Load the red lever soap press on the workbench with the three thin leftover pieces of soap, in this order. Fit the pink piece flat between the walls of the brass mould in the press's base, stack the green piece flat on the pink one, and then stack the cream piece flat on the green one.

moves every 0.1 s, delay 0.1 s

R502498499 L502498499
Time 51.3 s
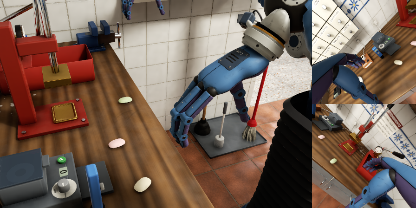C534 R491580522500600500407500464116t515473639i523611642m506611642r489611637e599542618 L526578351500600500593500536116t515527639i523389642m506389642r490388637e630578282

Lm500502500
Li497500500m499521499r500512501
Li494500500m498554482r499551491
Li493500500m500566458r500571464
R501498500 L501499500m502547444r502558437
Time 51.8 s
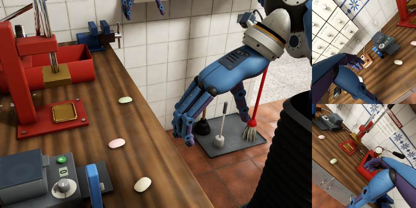C534 R491580522500600500407500464116t515473639i523611642m506611642r489611637e599542618 L527578351500600500593500536108t515527639i520389642m504419638r489412637e631577282

Lr502525448
hold
Lm500500495r501500493
Lt500499500i500501500m500500498
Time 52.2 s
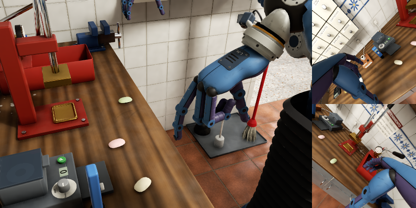C534 R491580522500600500407500464116t515473639i523611642m506611642r489611637e599542618 L526578351500600500593500536085t515527639i515389642m506466582r491469573e630578282

L499501503499503500500t500496502i500504500r500500499
L493506510497507499500t500493502i500507500
L488512517495512499500t500491502i500509500
L485515523494515499500t500490501i500510500
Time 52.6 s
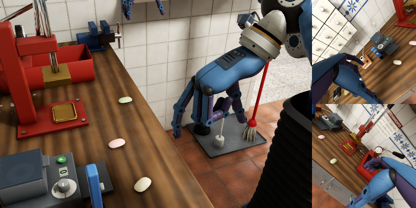C534 R491580522500600500407500464116t515473639i523611642m506611642r489611637e599542618 L525579353501600498595500531079t515523640i515394642m506466580r491469571e629578283

L483517524494516499500t500491503i500510500
L483518525494517499500t500489501i500510500
L483518525493518500500t500489499i500510500e481504512
L483517526493518501500t500490499i500510500e481503513
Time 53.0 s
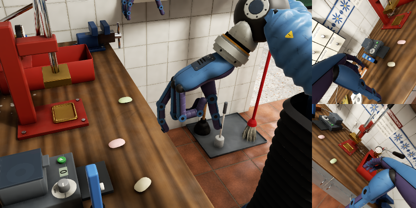C534 R491580522500600500407500464116t515473639i523611642m506611642r489611637e599542618 L518587362501599489600500509058t515509644i515407642m506466580r491469571e620581288

L484516526493517501500t500498499i500511500e480508513
L484518525493517501500t500495498i500511500e480511513
L483519525493517501500t500494499i500505500e481510513
L483517524494517502500t500493501i500504500
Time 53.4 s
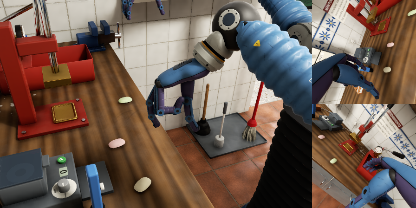C534 R491580522500600500407500464116t515473639i523611642m506611642r489611637e599542618 L510595373497597478599500483044t515503643i515421642m506466580r491469571e613583293

L484517525494518503500i500503500
L485518525494518503500t500496500
L484518525494517504500t499496500
L484517524494517504500t499495500
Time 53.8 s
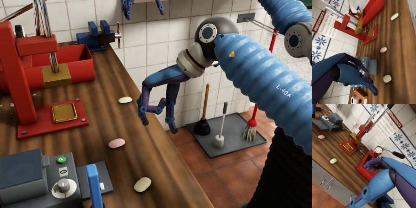C534 R491580522500600500407500464116t515473639i523611642m506611642r489611637e599542618 L501604385486594470590500456035t516496643i515426642m506465580r491469571e604587299

L484518524494518504500t499497501i500503500m500500499r500500499
L485518524495518505500t500497500i500504499m500500497r500499497e487512511
L485518524495517505500t500499500i500499500m500501501r500499500e488510511
L486518522495517505500t499499500r500500501
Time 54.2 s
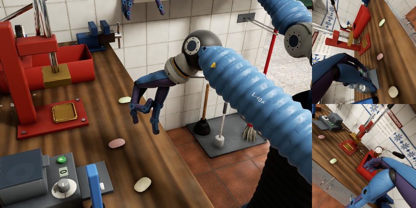C534 R491580522500600500407500464116t515473639i523611642m506611642r489611637e599542618 L494611394474591467578500437031t515492644i515429642m506465579r491468569e600591303

L486516522496517506500
L487520521496518506500t499499500
L486520520496518506500
L487520519497517506500
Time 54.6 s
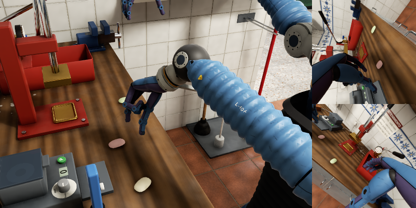C534 R491580522500600500407500464116t515473639i523611642m506611642r489611637e599542618 L486619403459586469560500420032t515492644i515426642m506465580r491468570e596596306

L488520518497517507500
L489520516497518507500
L492520513498517507500
L494520509499516507500e500517501
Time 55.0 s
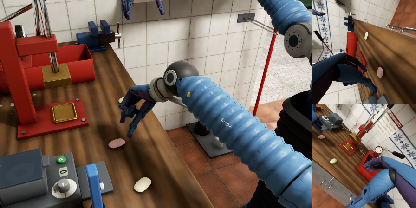C534 R491580522500600500407500464116t515473639i523611642m506611642r489611637e599542618 L480628412445580477537500407032t515492644i515426642m506465580r491468570e594603309

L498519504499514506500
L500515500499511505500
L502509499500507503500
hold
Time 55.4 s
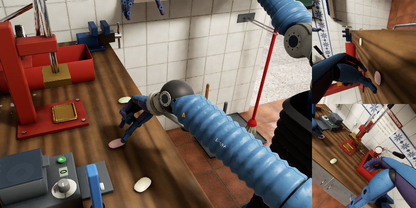C534 R491580522500600500407500464116t515473639i523611642m506611642r489611637e599542618 L477636415435575488518500402032t515492644i515426642m506465580r491468570e595610308

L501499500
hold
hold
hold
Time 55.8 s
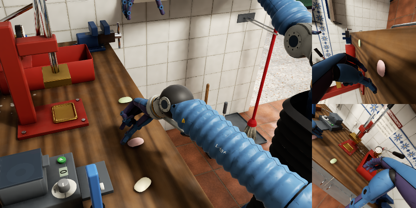C534 R491580522500600500407500464116t515473639i523611642m506611642r489611637e599542618 L477637415434574490516500401032t515492644i515426642m506465580r491468570e596611308

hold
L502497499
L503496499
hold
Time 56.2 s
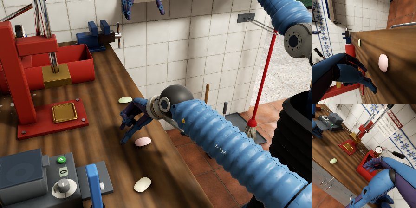C534 R491580522500600500407500464116t515473639i523611642m506611642r489611637e599542618 L477637415434574490516500401032t515492644i515426642m506465580r491468570e596611307

hold
L501498499
hold
L503498499
L513498500500501500500
L525498502500503500500
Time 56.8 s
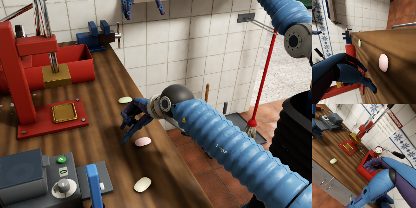C534 R491580522500600500407500464116t515473639i523611642m506611642r489611637e599542618 L478637415434574490516500401032t515492644i515426642m506465580r491468570e597611306

L535498502500503500500
L539499502500503500500
L536499502500503499500e512500488
L528499502500503499500e509498491
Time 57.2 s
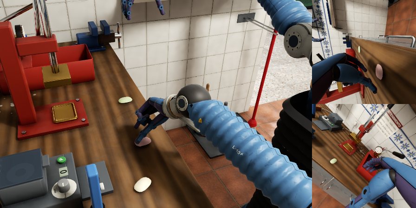C534 R491580522500600500407500464116t515473639i523611642m506611642r489611637e599542618 L490636416433574492512500401032t515492644i515426642m506465580r491468570e602612302

L516498501
L507499500500501500500
hold
L501498500
